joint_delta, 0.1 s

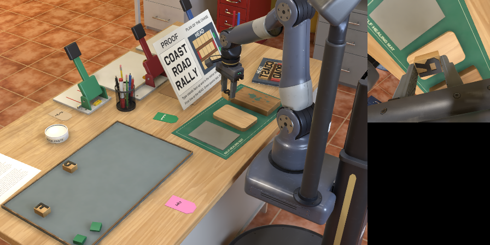R joints 20 16 105 0 58 -87, 384 -114 154, 0 0 -100, 92 -38 0, 41. Torso joints 445. Base. Camera -407 1393 1189, 45 -69 -57, -83 -55 0

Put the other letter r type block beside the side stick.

R594533470492496350494 B500500500
